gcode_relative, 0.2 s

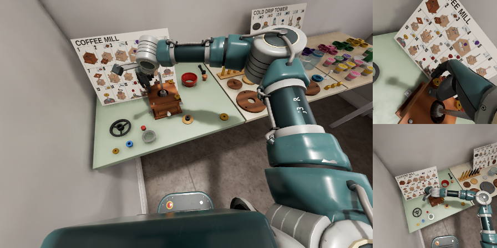R 589 147 122, 0 0 -100, 86 51 0, 31, tips 16 25 124, 24 69 125, 7 74 126, -10 40 66, -21 39 59. Base. Camera 123 -4 513, 54 -4 -84, -7 -100 0

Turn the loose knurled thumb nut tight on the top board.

G91 G1 X11.3 Y-7.4 Z-1.0 A0.0 B0.0 C0.0 S28.1
M100 (thumb) -1.0 -0.4 0.4
